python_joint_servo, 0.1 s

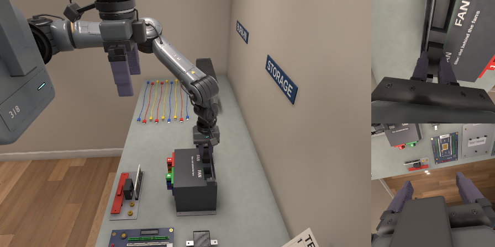R joints 167 14 -135 115 -39 59 -172, 382 -89 597, 0 0 -100, 0 -100 0, 94. L joints 88 14 -120 68 -61 10 -123, 565 132 166, 0 0 -100, -100 0 0, 24. Torso joints 687. Base. Camera 499 -557 806, -1 82 -58, 100 -2 -4
right.servo_j([2.913, 0.236, -2.359, 2.000, -0.685, 1.037, -3.000])
right.gripper.move(0.094)
left.servo_j([1.541, 0.241, -2.100, 1.180, -1.061, 0.170, -2.150])
left.gripper.move(0.024)
torso.move(0.687)
base.move(0.000, 0.000, 0.000)

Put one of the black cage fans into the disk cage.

left.servo_j([1.539, 0.243, -2.101, 1.181, -1.059, 0.169, -2.151])
left.gripper.move(0.035)
